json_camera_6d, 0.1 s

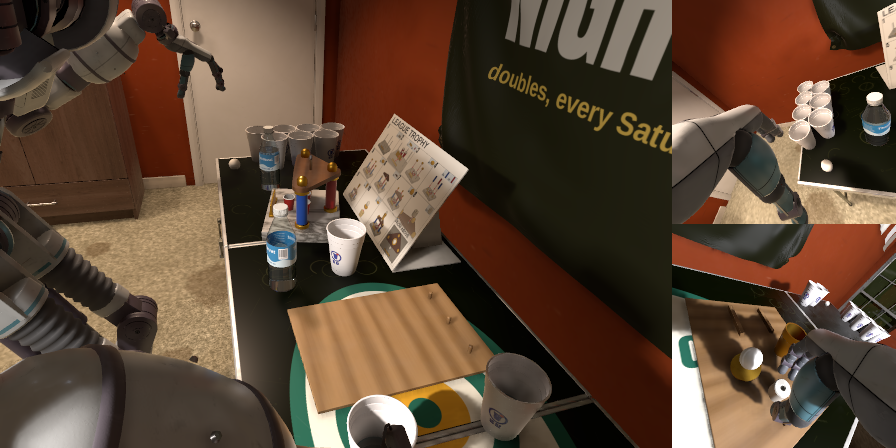R 101 440 394, -3 86 52, 80 33 -50, 49, tips 21 23 153, 34 92 155, 9 92 154. L -432 -434 1333, -4 84 54, -69 37 -62, 119, tips 21 14 152, 30 -130 154, 6 -130 154. Base. Camera 624, 5 -85 -52
{"right": {"position": [0.101, 0.440, 0.394], "rotation": [0.600, -0.397, 0.694, 0.799, 0.329, -0.503], "gripper": 0.049, "thumb": [0.021, 0.023, 0.153], "index": [0.034, 0.092, 0.155], "middle": [0.009, 0.092, 0.154]}, "left": {"position": [-0.432, -0.434, 1.333], "rotation": [0.721, 0.395, -0.569, -0.692, 0.369, -0.621], "gripper": 0.119, "thumb": [0.021, 0.014, 0.152], "index": [0.030, -0.130, 0.154], "middle": [0.006, -0.130, 0.154]}, "base": [0.000, 0.000, 0.000]}

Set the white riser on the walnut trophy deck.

{"right": {"position": [0.100, 0.448, 0.401], "rotation": [0.601, -0.397, 0.694, 0.799, 0.328, -0.504], "gripper": 0.048, "thumb": [0.021, 0.023, 0.153], "index": [0.034, 0.092, 0.155], "middle": [0.009, 0.092, 0.154]}, "left": {"position": [-0.433, -0.434, 1.333], "rotation": [0.721, 0.394, -0.570, -0.692, 0.369, -0.621], "gripper": 0.119, "thumb": [0.021, 0.014, 0.152], "index": [0.030, -0.130, 0.154], "middle": [0.006, -0.130, 0.154]}, "base": [0.000, 0.000, 0.000]}
